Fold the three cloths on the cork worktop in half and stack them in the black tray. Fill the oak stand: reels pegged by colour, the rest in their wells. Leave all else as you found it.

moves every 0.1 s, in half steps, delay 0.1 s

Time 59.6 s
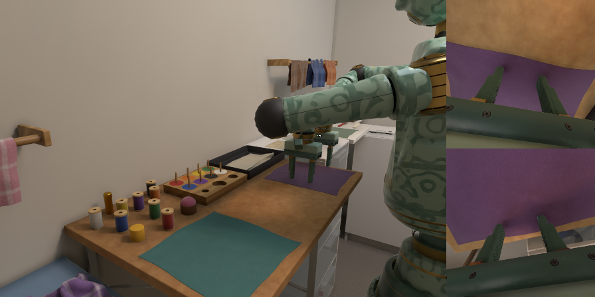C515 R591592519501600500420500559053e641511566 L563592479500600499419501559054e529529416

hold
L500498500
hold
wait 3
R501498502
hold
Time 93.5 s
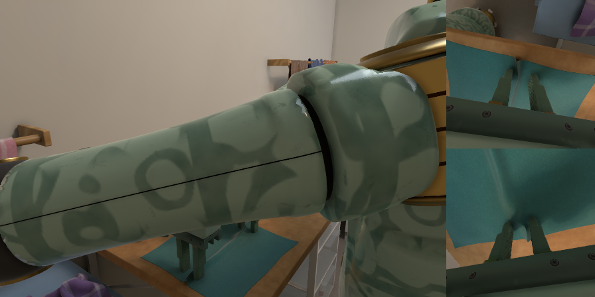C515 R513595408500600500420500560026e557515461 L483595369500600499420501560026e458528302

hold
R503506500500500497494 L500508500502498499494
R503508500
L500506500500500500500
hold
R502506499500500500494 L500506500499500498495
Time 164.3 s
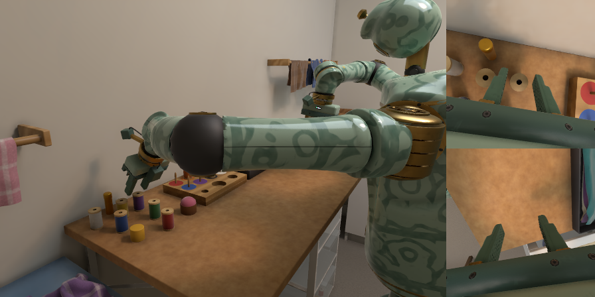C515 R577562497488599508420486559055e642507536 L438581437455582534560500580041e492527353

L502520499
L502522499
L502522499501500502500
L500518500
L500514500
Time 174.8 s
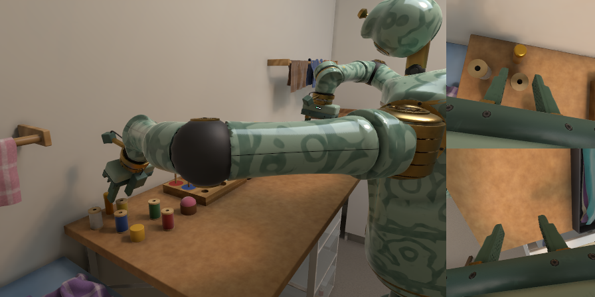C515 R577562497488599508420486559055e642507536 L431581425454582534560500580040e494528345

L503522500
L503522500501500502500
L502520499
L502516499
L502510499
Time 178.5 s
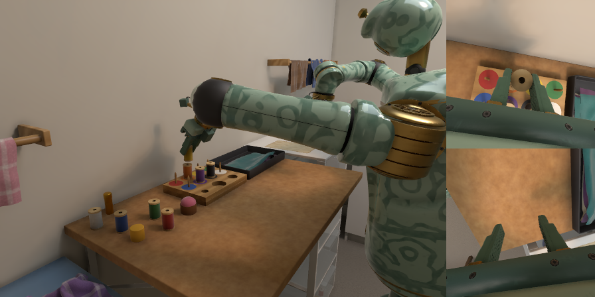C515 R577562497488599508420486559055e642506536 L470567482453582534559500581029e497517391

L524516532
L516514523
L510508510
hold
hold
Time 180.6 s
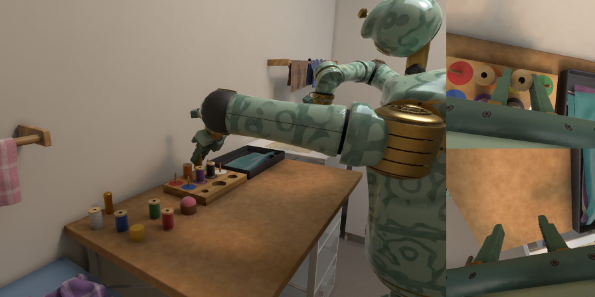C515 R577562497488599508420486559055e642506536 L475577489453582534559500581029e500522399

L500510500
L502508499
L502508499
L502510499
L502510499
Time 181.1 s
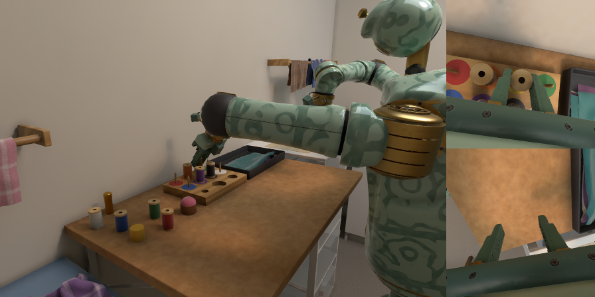C515 R577562497488599508420486559055e642506536 L475580489453582534559500581029e500524399

L502508499
L500506500
hold
L500500500
hold
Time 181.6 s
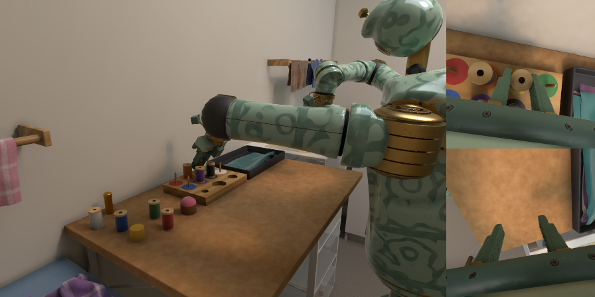C515 R577562497488599508420486559055e642506536 L475582489453582534559500581029e500525399

hold
hold
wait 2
L502500499499502498510
L502496499499502498508
L500478500
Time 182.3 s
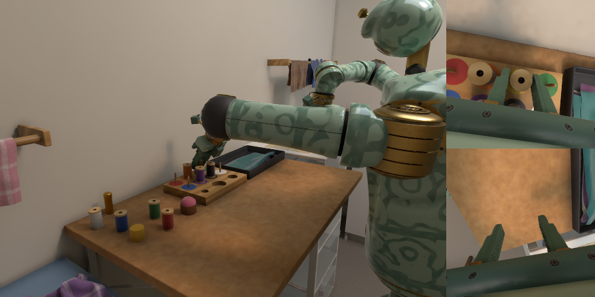C515 R577562497488599508420486559055e642506536 L476582489454582534560500580038e500525399

L499456498
L500446497
L499448491
L488462467
L479480441
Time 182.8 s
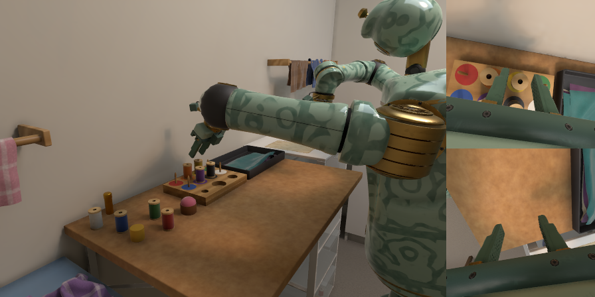C515 R577562497488599508420486559055e642506536 L475571488454582534560500580037e500519398

L475490429
L476498426
L475500429
L474502427
L473502426
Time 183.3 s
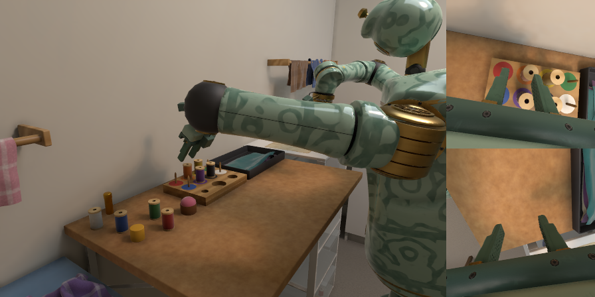C515 R577562497488599508420486559055e642506536 L468569469454582534560500580037e494517380

L473502426
L476502426
L475504429500500500503
L475504432
L478506432
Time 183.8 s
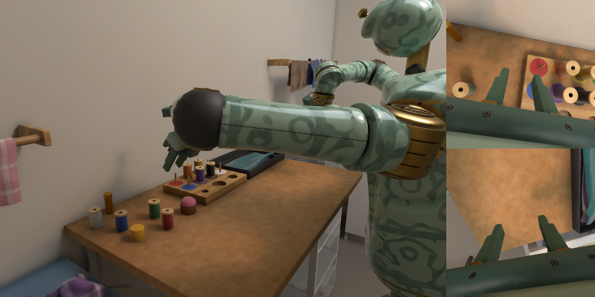C515 R577562497488599508420486559055e642506536 L460570449454582534560500580037e492519360

L479506436
L478506439
L480510443e512502452
L482516449
L485526456
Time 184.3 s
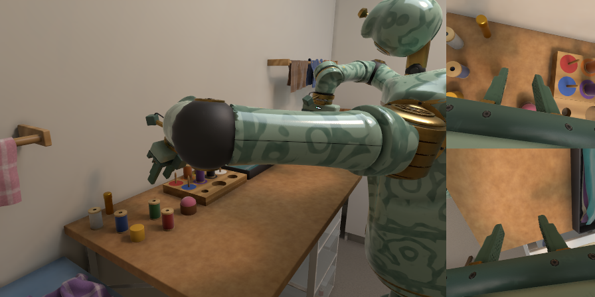C515 R577562497488599508420486559055e642506536 L454572432454582534560500580040e495521344

L490538465
L492536476
L495526484
L499512491
hold
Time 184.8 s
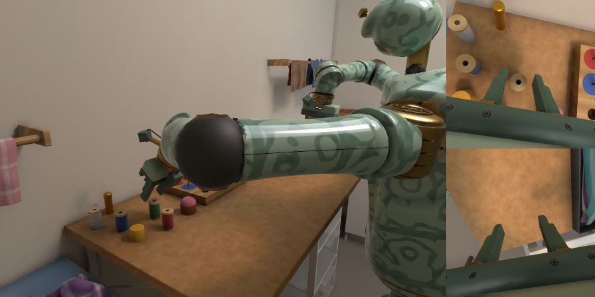C515 R577562497488599508420486559055e642506536 L452581425454582534560500580040e497525337

L502500499
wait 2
L500506500
L501514502
L501520502
L502524499502498499500
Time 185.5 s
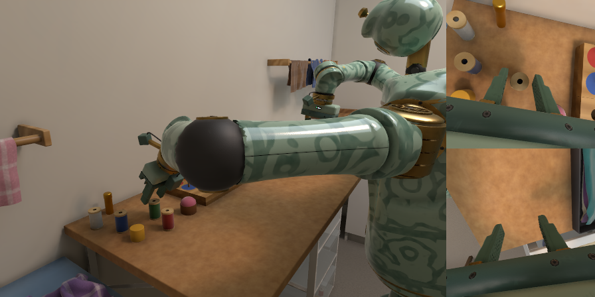C515 R577562497488599508420486559055e642506536 L452582425454582534560500580040e496526337

L502524499
L503520500500500500500
L503516500
L500510500
L500504500
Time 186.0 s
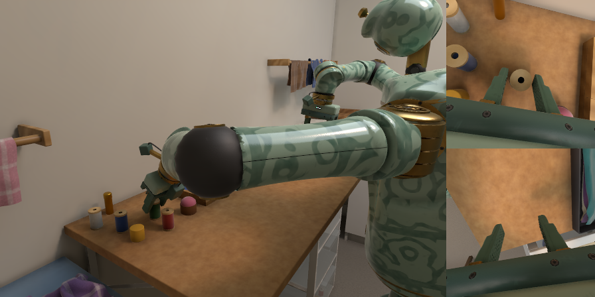C515 R577562497488599508420486559055e642506536 L452589425454582534559500581040e496529338

hold
hold
L502498499500500500460
hold
hold
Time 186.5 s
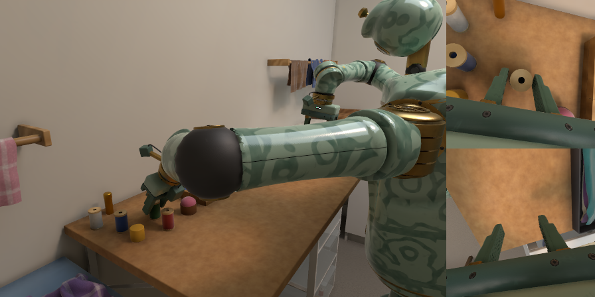C515 R577562497488599508420486559055e642506536 L452589425454582534559500581029e496529338

hold
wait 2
L500482500
L500462500
L502444499
L501432502
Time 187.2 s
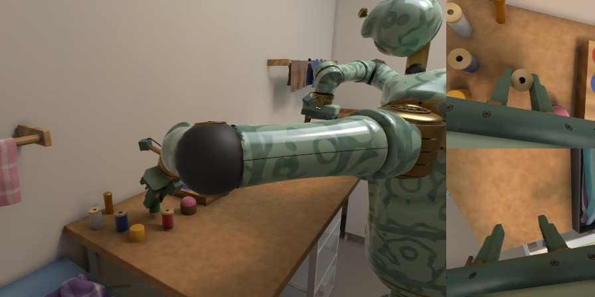C515 R577562497488599508420486559055e642506536 L452584425454582534559500581029e496528337

L504428512e501464504
L510432525e495466521
L517450537e492474530
L519474546
L520488552
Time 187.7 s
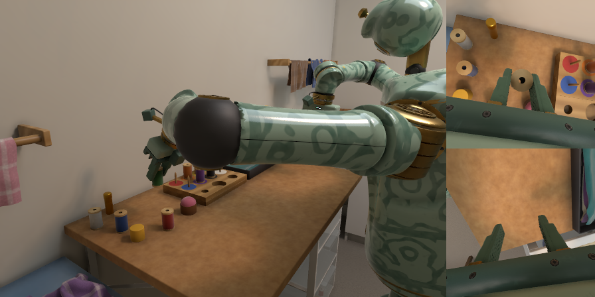C515 R577562497488599508420486559055e642506536 L455568431454582534559500581029e496520341

L522496554
L525498558
L527500562501502502500
L527500564
L527498567
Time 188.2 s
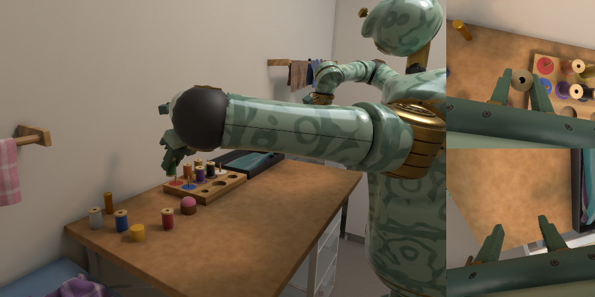C515 R577562497488599508420486559055e642506536 L461567447454582534560500580029e493518355

L528498569
L532498571
L533498572
L530498572e510492575
L530498572e514490574
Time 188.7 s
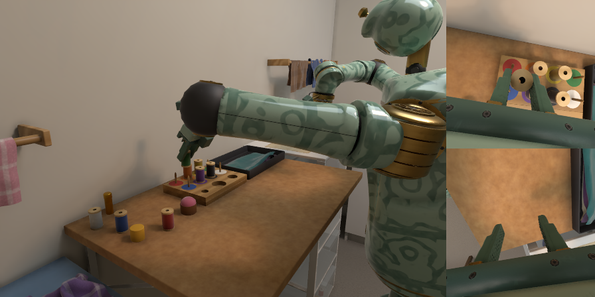C515 R577562497488599508420486559055e642506536 L469567467454582534560500580029e493517374

L530498572
L529496570
L528498569
L528498566
L527500564
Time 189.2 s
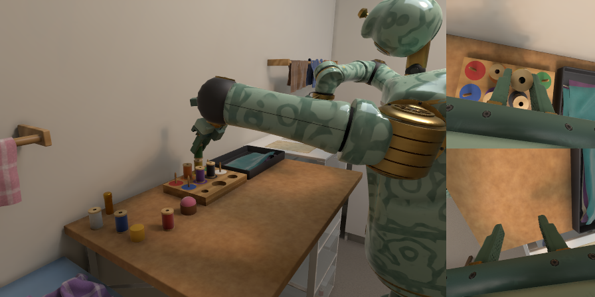C515 R577562497488599508420486559055e642506536 L477567487454582534560500580029e498516394

L524506557
L520512547501500502500
L515514534
L511512522
L505506511
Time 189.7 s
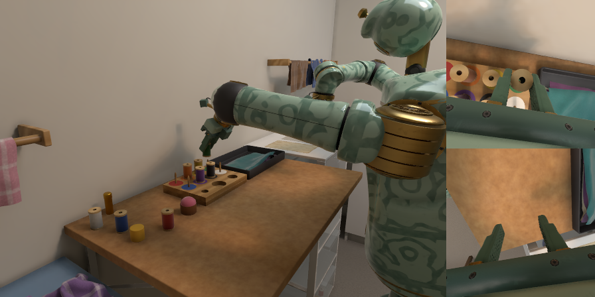C515 R577562497488599508420486559055e642506536 L483570500454582534560500580029e506519408

hold
hold
hold
L502502499
L503504498
L503506498
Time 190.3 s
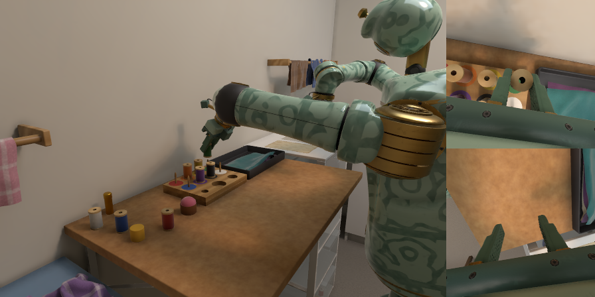C515 R577562497488599508420486559055e642506536 L483571501454582535560500580029e506520409

L500508497
L500508497
L500508500
L500508500
L502510499
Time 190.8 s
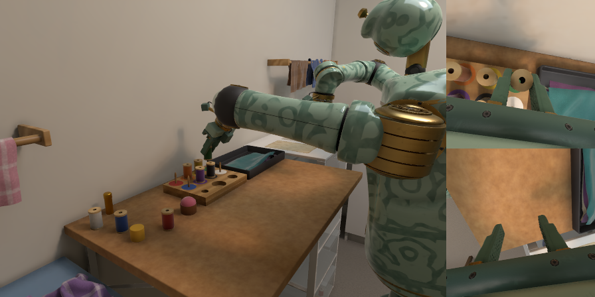C515 R577562497488599508420486559055e642506536 L483573500454582535560500580029e506521409

L502510499
L500510500
L500510500
L502510499
L502508499
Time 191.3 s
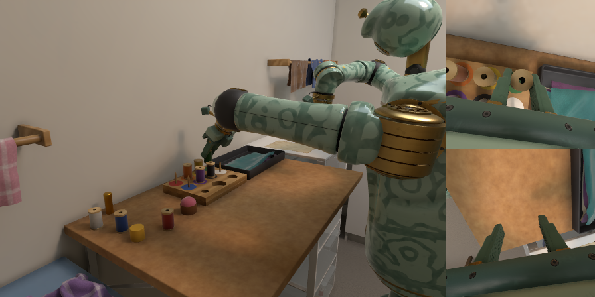C515 R577562497488599508420486559055e642506536 L483576500454582535560500580029e506523409

L502508499
L502508499
L502510499
L500510500
L500510500
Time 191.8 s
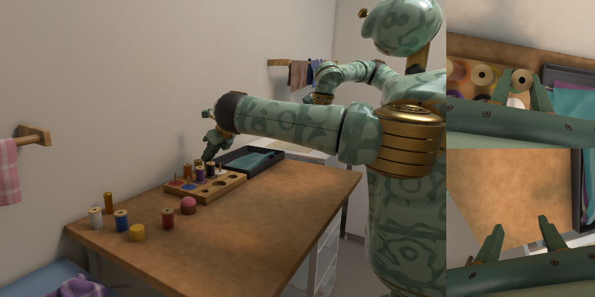C515 R577562497488599508420486559055e642506536 L483579500454582534560500580029e506524410

L502510499
L502510499
L500508497
L502504499
L500502500
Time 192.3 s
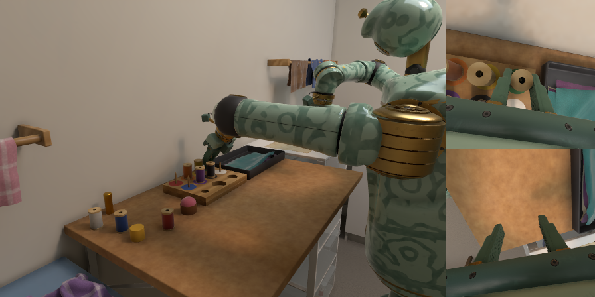C515 R577562497488599508420486559055e642506536 L483582500454582535560500580029e506526410

hold
hold
L500502500499500498510
L502500499499500498508
L502480499
L499456498
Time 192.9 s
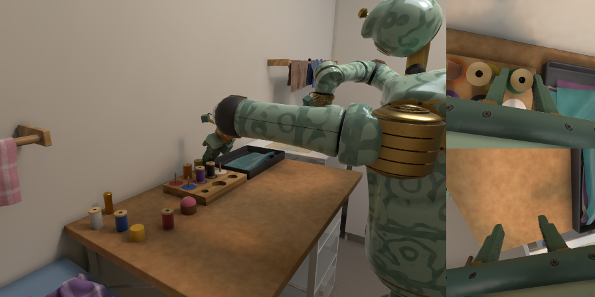C515 R577563497488599508420486559055e642506536 L483583500455582534560500580037e506526410

L499446498
L497448492
L480462470
L462478448
L456492440500498500500
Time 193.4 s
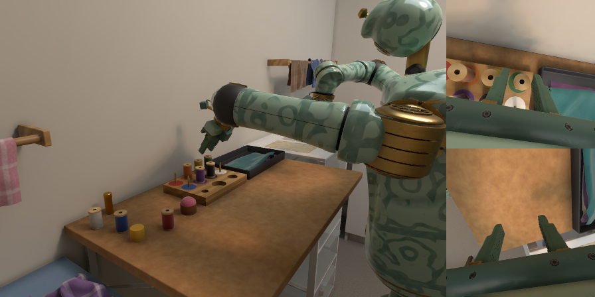C515 R577562497488599508420486559055e642506536 L481571498454582534560500580037e505519406

L458496442
L459500441
L458500439
L455500439
L454500437
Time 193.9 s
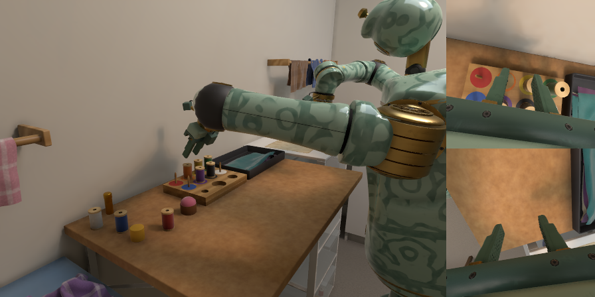C515 R577562497488599508420486559055e642506536 L469570481454582534559500581037e497519390

L456500436
L457500437
L455500439
L455500439
L455500439
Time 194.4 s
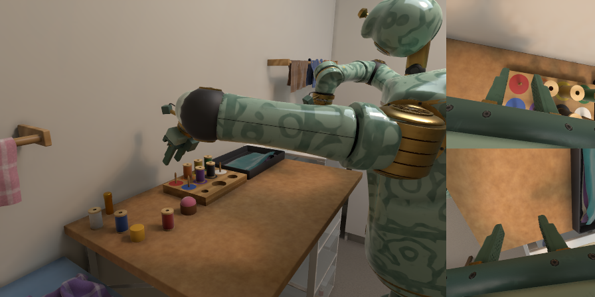C515 R577562497488599508420486559055e642506536 L457570464454582534559500581037e493520374

L455500439500500500503
L455500439
L457502437
L457502437
L458502442
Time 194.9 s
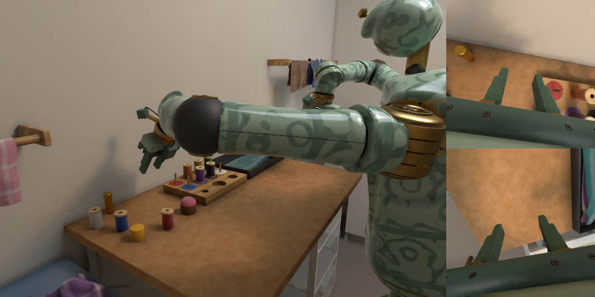C515 R577562497488599508420486559055e642506536 L444571447454582534559500580040e492522360

L459502443
L459502443e505500466
L459502443
L463502445
L464504447
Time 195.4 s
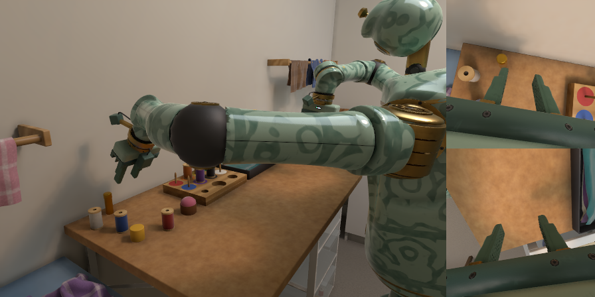C515 R577562497488599508420486559055e642506536 L432572432454582534559500580040e493523350

L464502450
L466506453
L468512456
L474524464
L479534471
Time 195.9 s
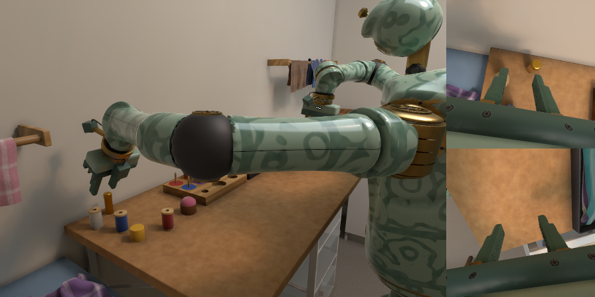C515 R577562497488599508420486559055e642506536 L423574418455582534559500580040e494526344

L485534476
L490526483
hold
L499502498
hold
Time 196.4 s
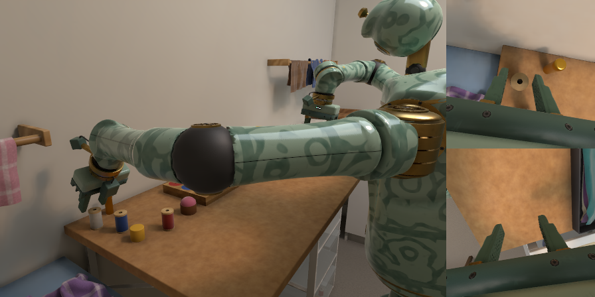C515 R577562497488599508420486559055e642506536 L419581413455582534559499580040e495529343

hold
L502504499
L503512500
L503520500500500503500
L501522502
L500522500
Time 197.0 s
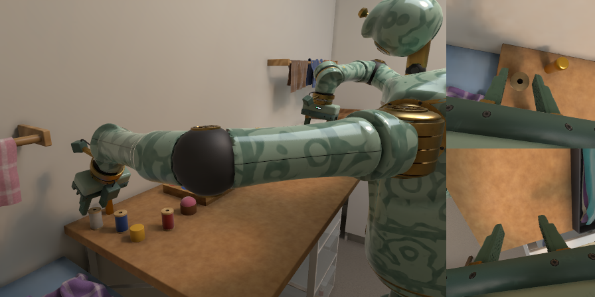C515 R577562497488599508420486559055e642506536 L419584413454582534559500580040e495530343

L500518500
L502514499
L502508499
L502504499
hold
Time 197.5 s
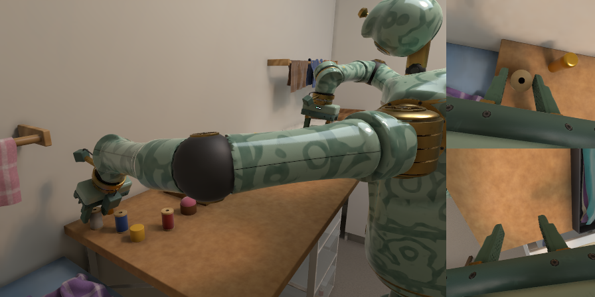C515 R577562497488599508420486559055e642506536 L419589413453582534559501580040e494532343

hold
L500498500500500500460
hold
hold
hold
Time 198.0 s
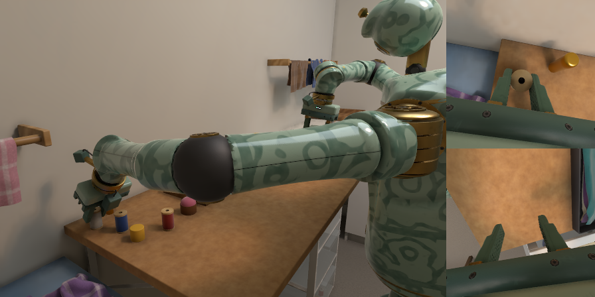C515 R577562497488599508420486559055e642506536 L419589413453582534559501580028e494532343

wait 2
L503480500
L502460499
L502442499
L503432500
L511426512
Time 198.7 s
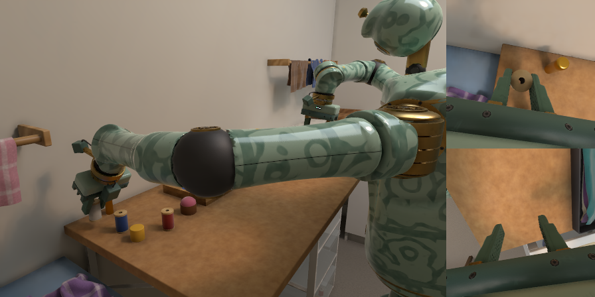C515 R577562497488599508420486559055e642506536 L419582413453582534559500581028e495530342

L521430522e499464506
L530452530
L537478537
L541492542
L542498544
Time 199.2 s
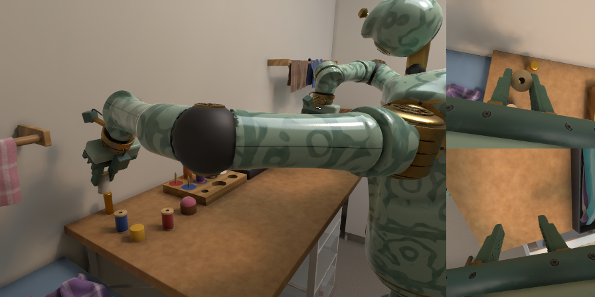C515 R577562497488599508420486559055e642506536 L425567420453582534559501581028e495523343

L545500544
L547500547500502497500
L549498551
L550498552
L552500554
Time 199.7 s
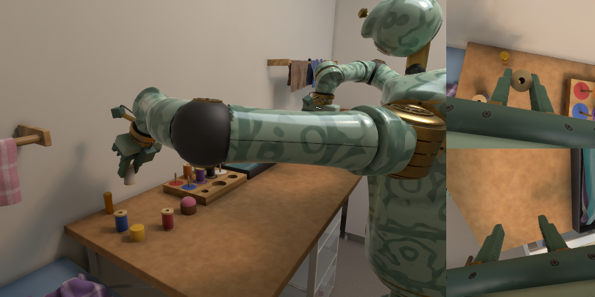C515 R577562497488599508420486559055e642506536 L437567432454582534560500580028e494521348

L554500554
L556500556e497484537
L556498556e497482544
L555498559
L557500558
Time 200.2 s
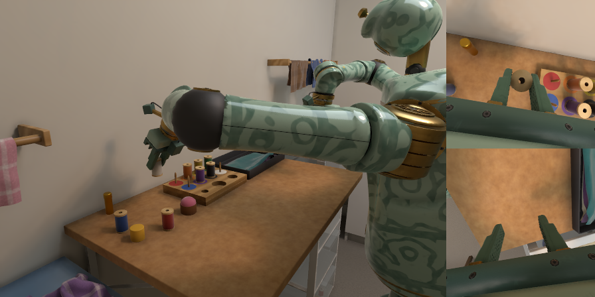C515 R577562497488599508420486559055e642506536 L452567448454582534560500580028e493518358

L557500558
L558498559
L558498559
L558498559
L554500557
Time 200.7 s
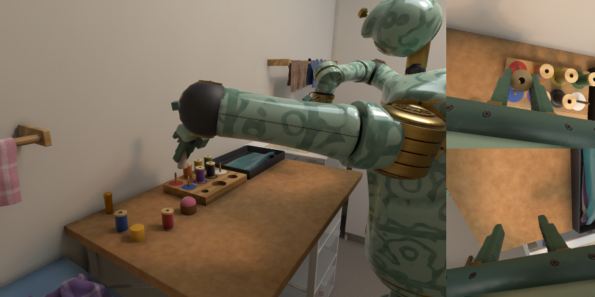C515 R577562497489599508420486559055e642506536 L467567464454582534560500580028e493517373

L554500557
L556498556
L553498556
L552498554
L549500551
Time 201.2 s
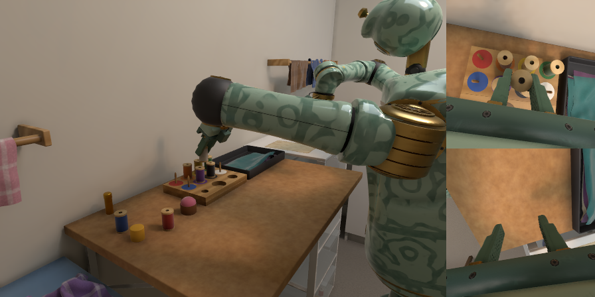C515 R577562497488599508420486559055e642506536 L482567480454582534559500580028e497516390

L545506544
L537514537
L527516527
L519512519
L509506509
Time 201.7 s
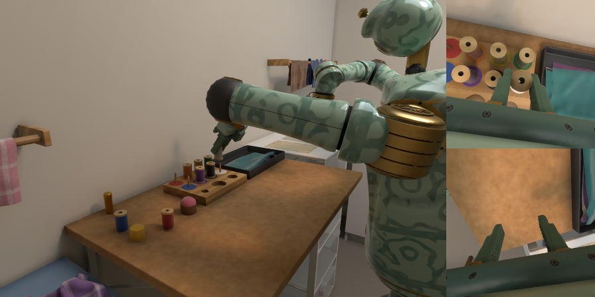C515 R577562497488599508420486559055e642506536 L493570492454582534559500580028e503517402

L504502502
hold
hold
hold
L502502499
L502504499
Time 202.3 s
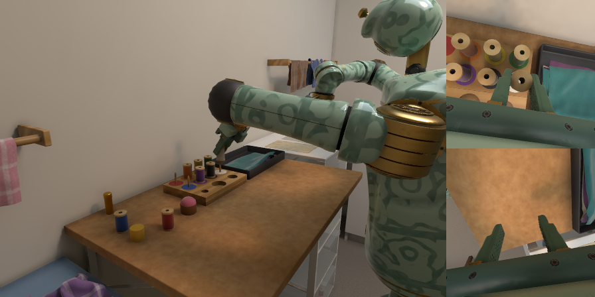C515 R577562497488599508420486559055e642506536 L494571493454582534560500580028e503518404

L502506499
L502508499
L502510499
L502510499
L502510499
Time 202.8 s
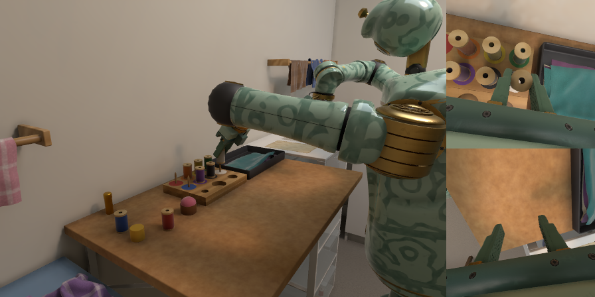C515 R577562497488599508420486559055e642506536 L494573493454582534560500580028e503519404

L502510499
L502512499
L502494499500500500500
hold
hold
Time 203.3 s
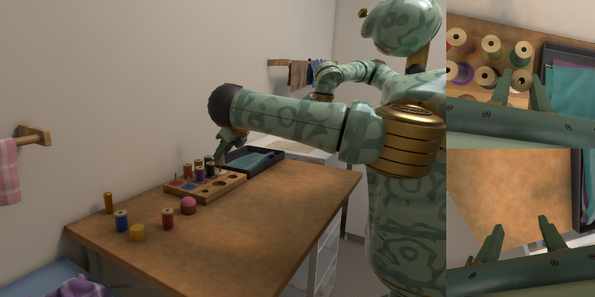C515 R577562497488599508420486559055e642506536 L494574493454582534560500580028e503520404

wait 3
L502500499
L500502500
L500506500
L500508500
L502508499
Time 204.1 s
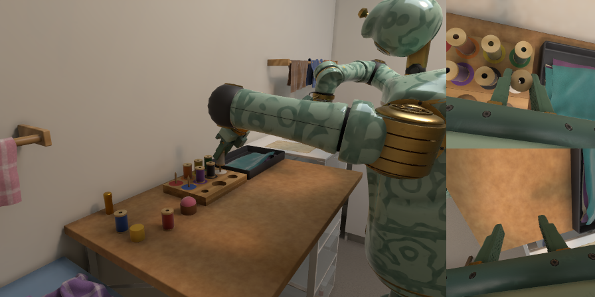C515 R577562497488599508420486559055e642506536 L494575493454582534560500580028e503520404

L502508499
L502510499
L500510500
L500510500
L502508499
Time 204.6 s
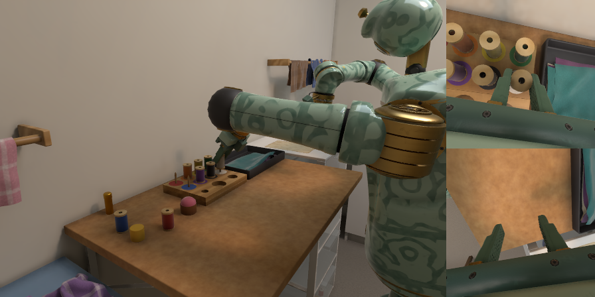C515 R577562497488599508420486559055e642506536 L494578493454582534560500580028e503522404

L502508499
L502510499
L500510500
L500510500
L502508499
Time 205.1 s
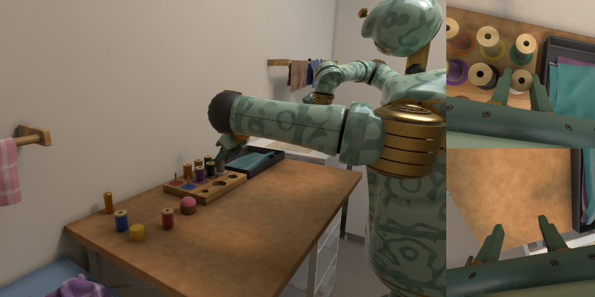C515 R577562497488599508420486559055e642506536 L494581493454582534560500580028e503523405

L502506499
L502506499
hold
L500500500
hold
hold
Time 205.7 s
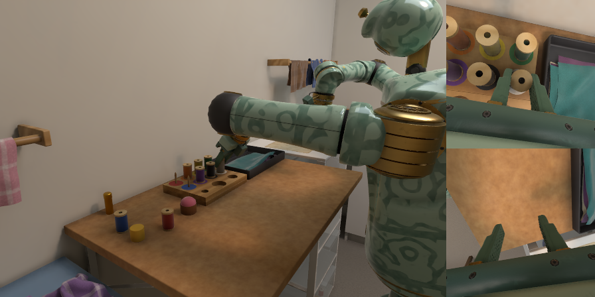C515 R577563497488599508420486559055e642506536 L494582493454582534560500580028e503524405

hold
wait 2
L500500497500500500510
L500496497499500498509
L502476499
L502456499
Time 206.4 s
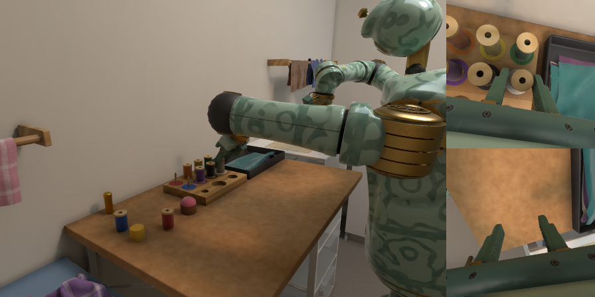C515 R577562497488599508420486559055e642506536 L494581493454582534560500580037e503524404

L500446497
L497448490
L487464465
L477480438
L473492426
